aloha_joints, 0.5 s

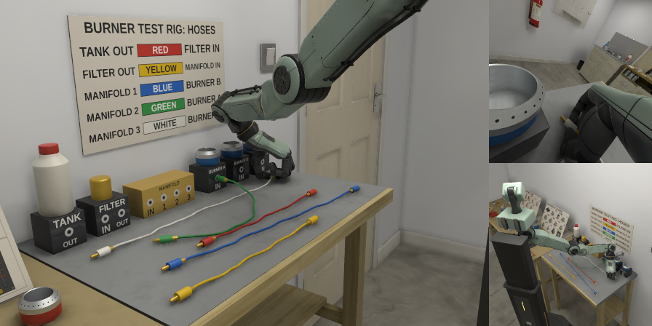R joints 55 47 34 -36 -95 127, 327 -597 -2, -1 -16 -99, -100 -3 2, 5, tips 22 37 129, 24 70 132, 8 53 89, -13 49 80. Torso joints 747. Base. Camera 304 675 383, 8 -96 -25, -100 -8 -2
[0.966, 0.820, 0.587, -0.628, -1.667, 2.216, 0.04, 0.022, 0.037, 0.129, 0.024, 0.070, 0.132, 0.008, 0.053, 0.089, -0.013, 0.049, 0.080, 0.747, 0.000, 0.000, 0.000]

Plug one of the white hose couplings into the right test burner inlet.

[0.966, 0.774, 0.742, -0.641, -1.744, 2.136, 0.00, 0.025, 0.064, 0.115, 0.029, 0.046, 0.116, 0.008, 0.053, 0.082, -0.013, 0.049, 0.074, 0.747, 0.000, 0.000, 0.000]
